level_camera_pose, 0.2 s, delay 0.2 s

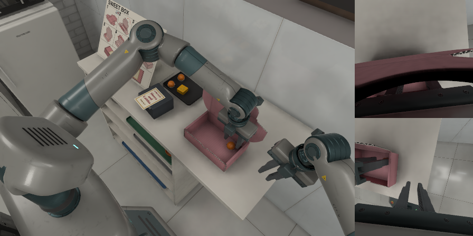R 289 707 296, -18 97 19, 66 26 -70, 22. L 213 761 453, 11 99 11, 69 0 -73, 46. Camera 819, 0 80 59, 100 0 0
R572677324482597519566526430022 L553690363511599511569500427046

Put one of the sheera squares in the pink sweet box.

L537681379511599511569500427046
